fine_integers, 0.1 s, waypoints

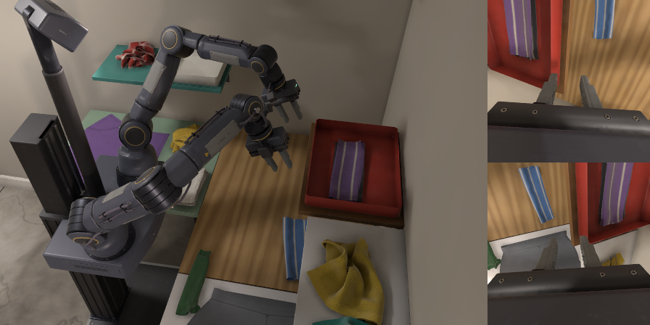R 584 10 1237, 44 2 -90, 90 -4 44, 36. L 596 236 1237, 44 -2 -90, -90 4 -44, 36. Base. Camera 648 -918 2154, -13 70 -70, 99 16 -2
58405,1033,123666,20079,19451,4916,3570,59573,23597,123651,-19271,20142,-4661,3574,0,0,0

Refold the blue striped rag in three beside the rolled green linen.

55175,901,120818,20160,19579,4778,3870,56209,23397,120889,-19358,20199,-4506,3574,21,-2,1
